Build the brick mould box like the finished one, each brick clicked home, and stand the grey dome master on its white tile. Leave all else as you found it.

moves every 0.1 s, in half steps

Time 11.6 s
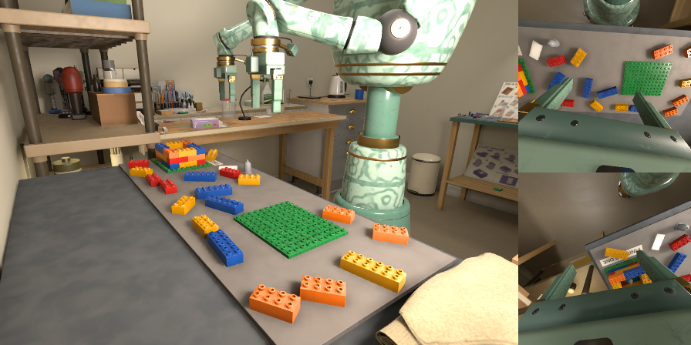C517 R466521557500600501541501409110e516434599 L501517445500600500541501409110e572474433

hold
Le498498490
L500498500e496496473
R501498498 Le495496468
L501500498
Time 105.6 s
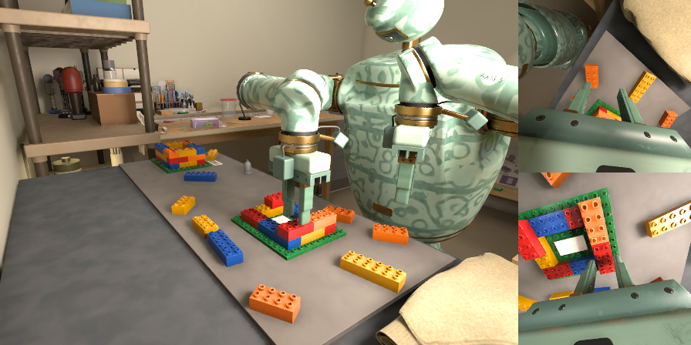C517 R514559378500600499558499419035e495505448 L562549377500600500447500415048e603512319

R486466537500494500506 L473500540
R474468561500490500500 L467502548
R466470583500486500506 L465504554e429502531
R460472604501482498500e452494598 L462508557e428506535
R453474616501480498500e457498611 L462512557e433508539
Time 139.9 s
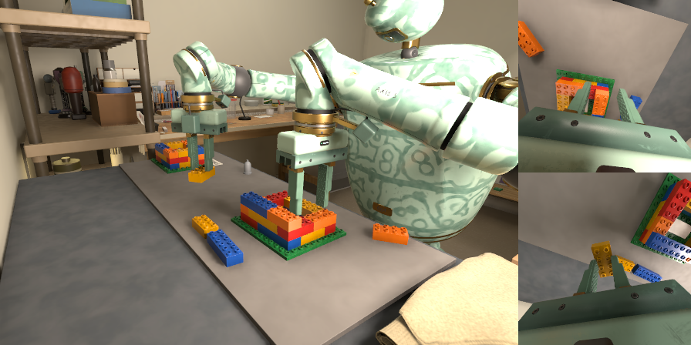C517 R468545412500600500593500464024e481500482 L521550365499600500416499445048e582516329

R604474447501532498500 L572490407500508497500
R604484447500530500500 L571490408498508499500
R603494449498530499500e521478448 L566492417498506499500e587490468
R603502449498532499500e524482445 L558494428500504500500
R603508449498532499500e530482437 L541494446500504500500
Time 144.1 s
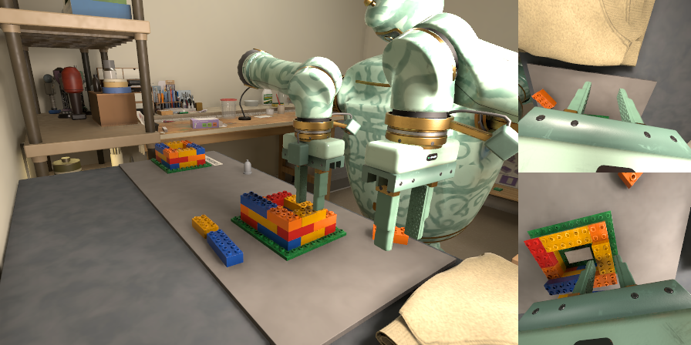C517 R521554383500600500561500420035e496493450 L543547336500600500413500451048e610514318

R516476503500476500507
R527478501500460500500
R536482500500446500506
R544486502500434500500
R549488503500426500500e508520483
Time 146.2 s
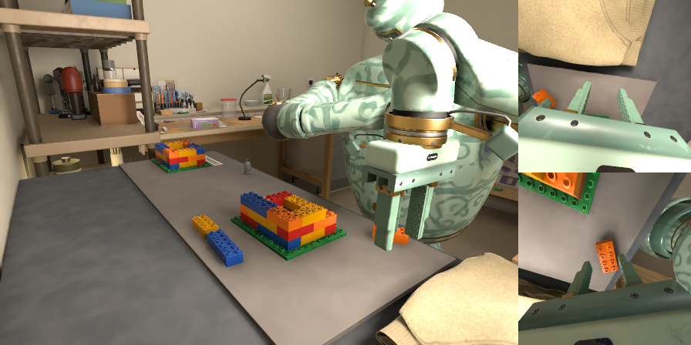C517 R561565383500600500533500594048e511522433 L543547336500600500413500451048e610515318

hold
R502498501
R503498503500500500488
R505504507
R507510508500498500500
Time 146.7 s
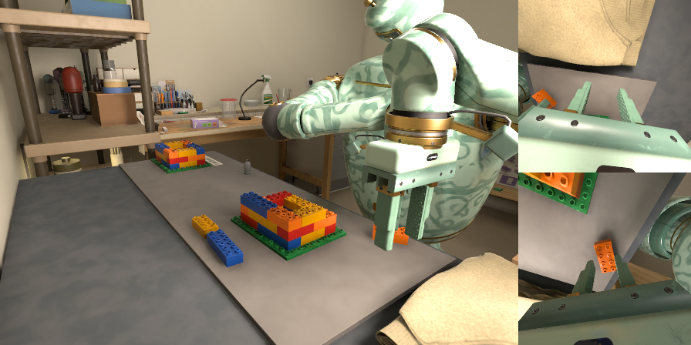C517 R562566384500600500533500595036e511523434 L543547336500600500413500451048e610515318

R503510505
R503510503500500500493
R502512501e503516503
R502512501e503518503
R500508500
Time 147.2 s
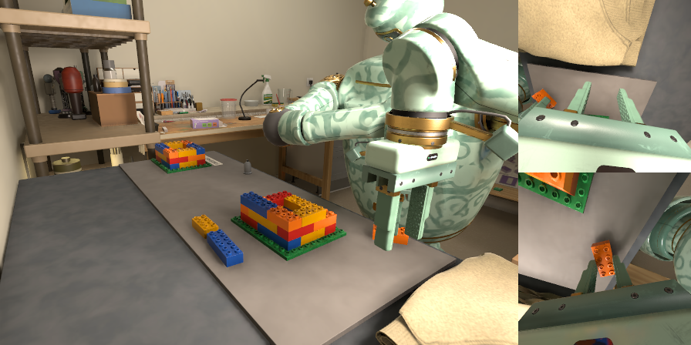C517 R562569384500600500532500595029e512526434 L543547336500600500413500451048e610515318

R500504500499500502471 L497500503
L485496509
L469494519
L445494533
R500498503 L425496542
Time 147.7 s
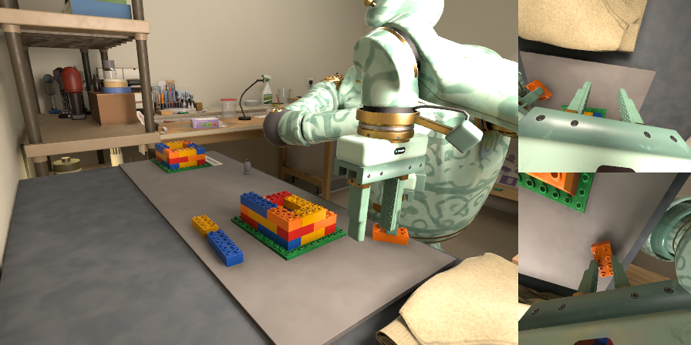C517 R562569384500600499532500595024e512526434 L533546341500600500413500451048e602513320

R500478503 L409498553
R497454503 L397500561
R487442510500504500500 L392506565e393508563
R471440517501512498500 L390514563e398514572
R448446530501520498500 L393524563e402518583
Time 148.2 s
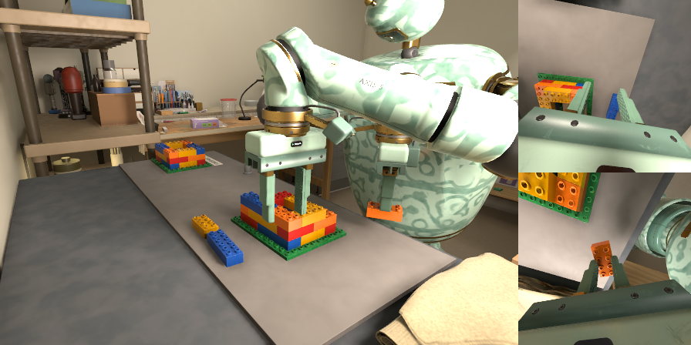C517 R559557386500600500536500593024e508516435 L508548356500600500413501451048e574513335

R428452542500526500500 L394534561
R412464552502532501500e432464569 L402544558
R401476559503536500500e431476583 L416554551
R396486560503538500500e436482592 L437562537499500502500
R398492560502538501500e445488594 L460558524
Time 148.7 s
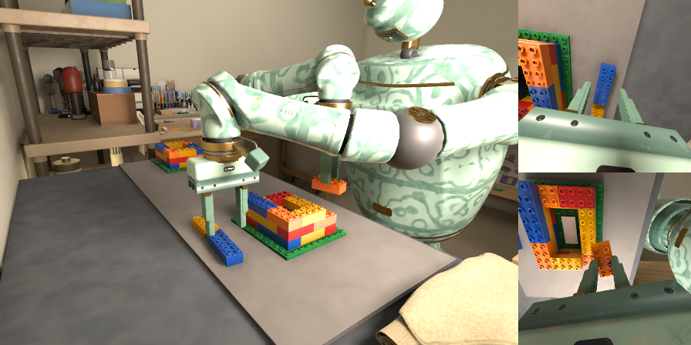C517 R531548402500600500566500575024e490508456 L482563371501600500413501451048e554518361

R411498554502536501500e456496587 L481536511
R421504547502530501500e468502575
R441506535502522501500 L500500500
R460508524500516500500
R480506512
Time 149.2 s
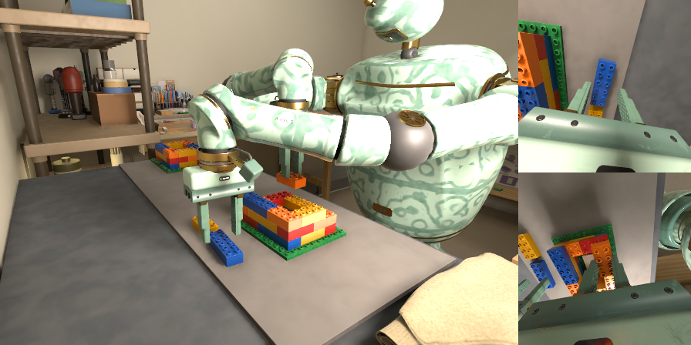C517 R514550413500600500581500559024e482508475 L481566372500600500413500451048e552520364

hold
R500500500502500501500
R503498500
hold
R502502501 L502500501500500500488
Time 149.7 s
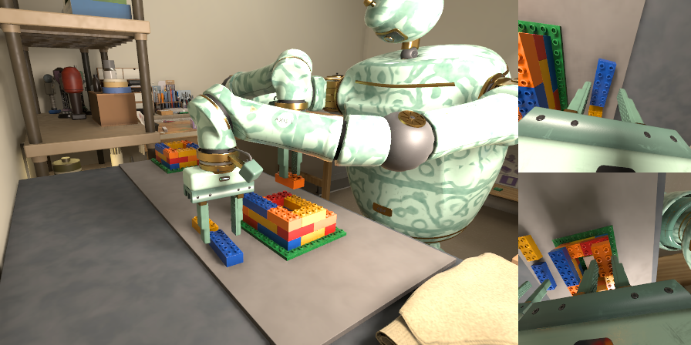C517 R514550413500600500581500559024e482508475 L481566372500600500413500451048e553520364

R503512500 L505502504
R503522500 L507504508
R503524500 L505506507
R502522501 L503508503500500500493
R502516501 L502512501
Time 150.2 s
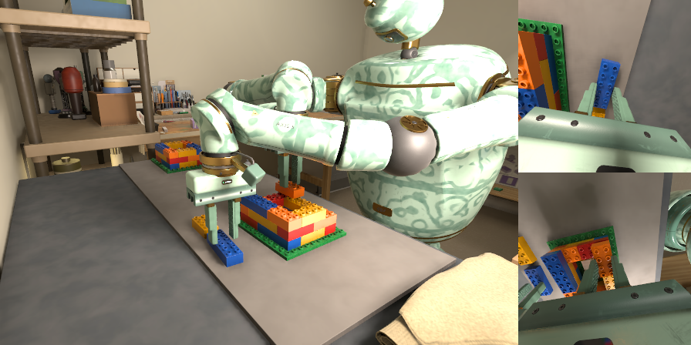C517 R515556413500600500581500559024e482512475 L482568373500600500413500451029e553522363

R502510501 L501514498
L502508501
R500502500500502500500 L502502501
hold
hold
L502502501500500500471
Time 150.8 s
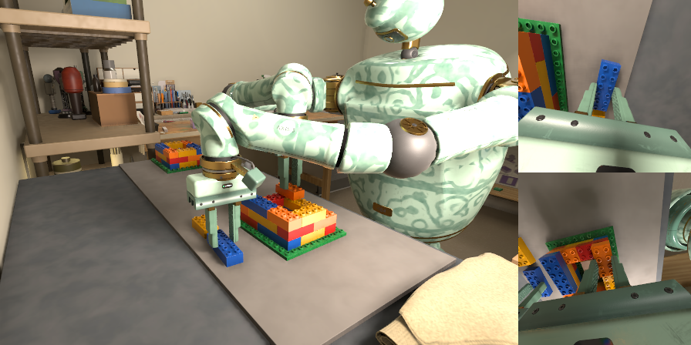C517 R515557413500600500581500558024e482513475 L482569373500600500413500451029e553523363

R498502499
hold
hold
R500500500
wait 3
R500508500
R500514500
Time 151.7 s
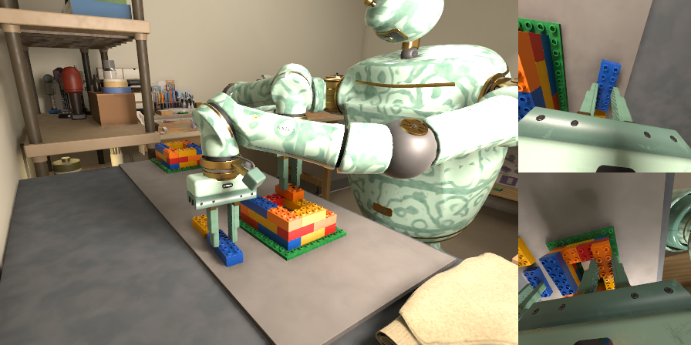C517 R514557412500600500581500558024e482513475 L482569373500600500413499452025e553523363

R500520500
R498524499
R498522499
hold
R500512500
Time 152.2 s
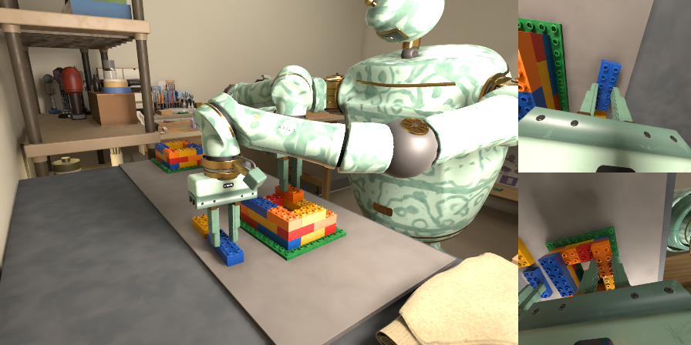C517 R514558412500600500581500558024e482514475 L482569373500600500413499451025e553523363

R500502500
R502500501
R502498501500498500510
R500498500500498500505
R500500500
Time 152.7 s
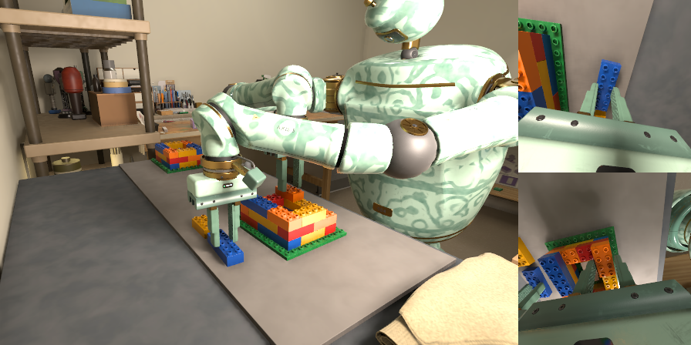C517 R514557413500600500581500559029e482514475 L482569373500600500413500452025e553523363

hold
hold
hold
R500486500 L498472499
R497474500500500500506e500488500 L501442498
R486472504 L515426497
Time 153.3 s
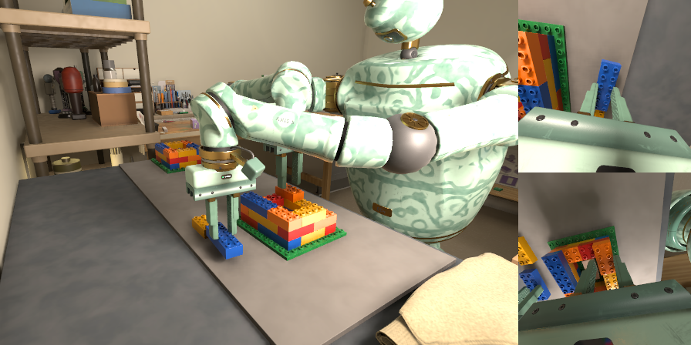C517 R514555412500600500581500559035e482512475 L482563373500600500413500451025e553520363

R473478509500502500506 L532426495
R448484510 L552432493501498498500
R431488509500502500506 L570438492501496498500
R422492504 L581452498501496498500
R418496501 L586464505501494498500
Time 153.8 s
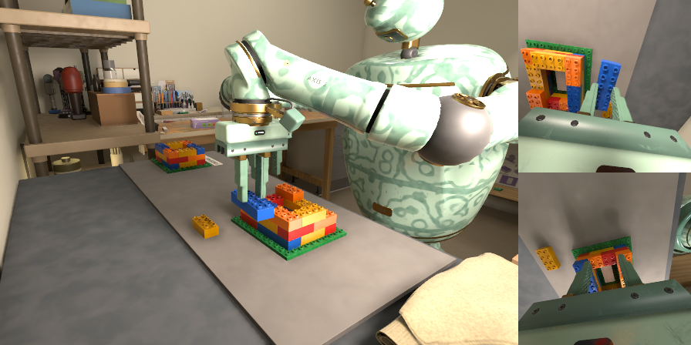C517 R499551415500600500582500558047e480511482 L497546371499600499414499449025e563513346

R419502492 L583476515
R425508481499502502500 L578486524503496497500
R434516470e506526474 L572496535500494497500
R439522461e510530459 L566504545500494497500
R446528449499502502500 L557510556501494498500
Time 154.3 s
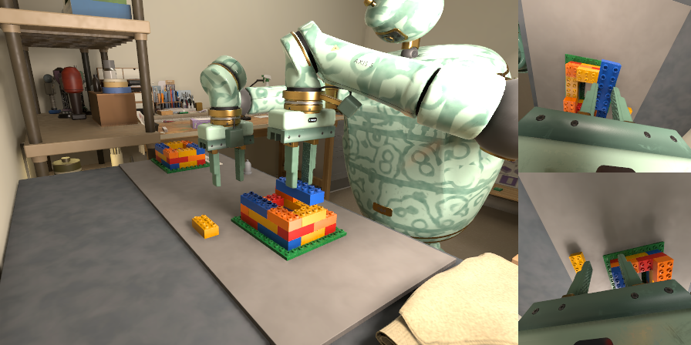C517 R480553410501600500582499557047e481516478 L516543377499600499416499445025e573507335

R452530441 L550514563
R464532440 L540518565501496498500
R474534440 L531522563501496498500
R482536452 L523524552e483518515
R492530465499502502500 L512524536503498500500
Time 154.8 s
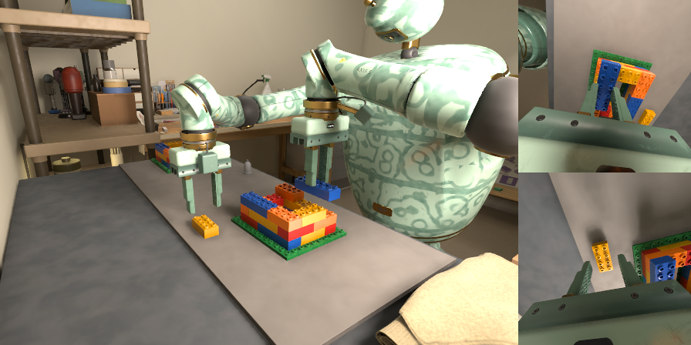C517 R469562395501600500583499556047e488521462 L527548393500600499418500442025e571508338

R498518480 L505514519
L502504507500500500500
hold
hold
hold
hold
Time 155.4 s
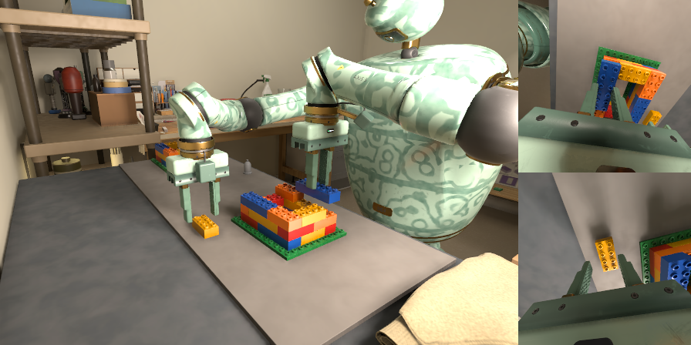C517 R468565391500600500583500556047e489522459 L528551397500600500419500442025e570510339

hold
R503498500
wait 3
R505502507500498500489 L500514500
R508504509 L500528500
R505508507 L500528500
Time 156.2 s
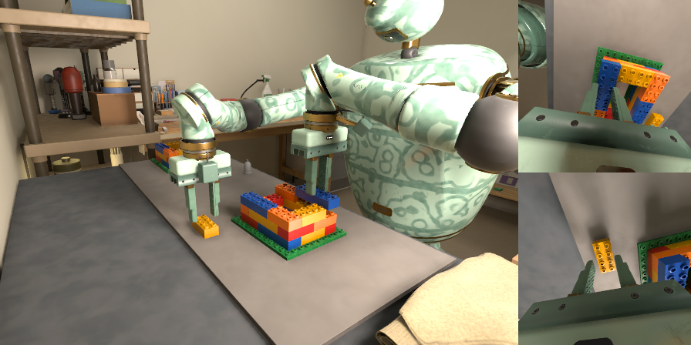C517 R469566392500600500583500556036e488523461 L528555397500600500419500442025e570512338

R502508504500500500493 L497520500
R502512501 L497512500
R502514501 L499508502
R502510501
hold
hold
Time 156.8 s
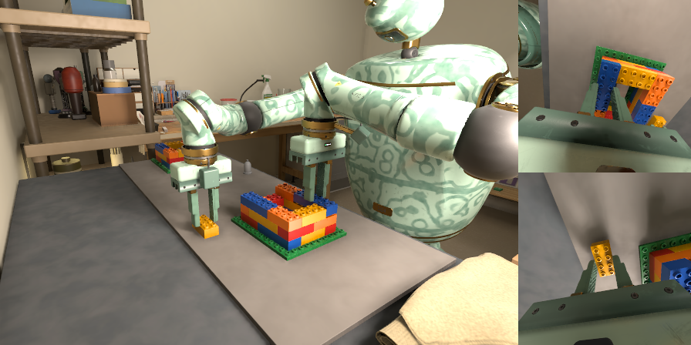C517 R469569392500600500583500556029e489525461 L527557397500600500419500442025e570515339

R500502500500500500471 L500512500
L500522500
L498526499
R500502500 L498530499
L498528499
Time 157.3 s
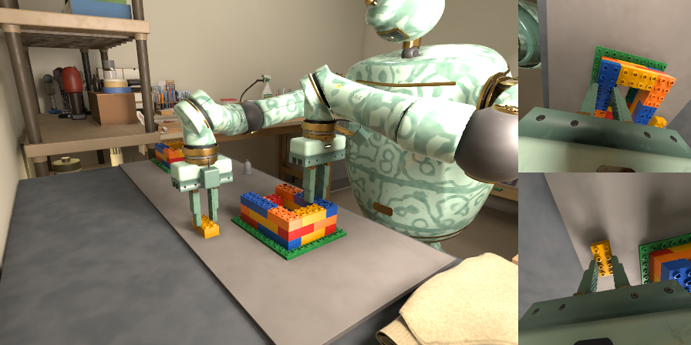C517 R469568393500600500583500556024e489525461 L527558397500600500419500442025e570516339

L498530499
hold
L498528499
L500516500
L502504501
R497502500 L502500501
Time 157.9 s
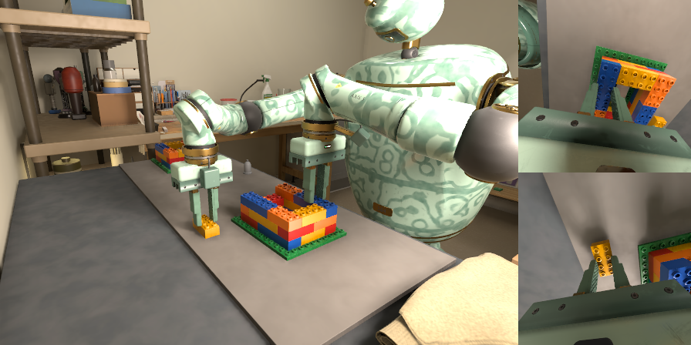C517 R469568393501600500583499556024e489525461 L527558397500600500419500442025e570516339

L502498501500500500510
L502498501500500500505
hold
hold
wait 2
R499472502 L500486500e499496502
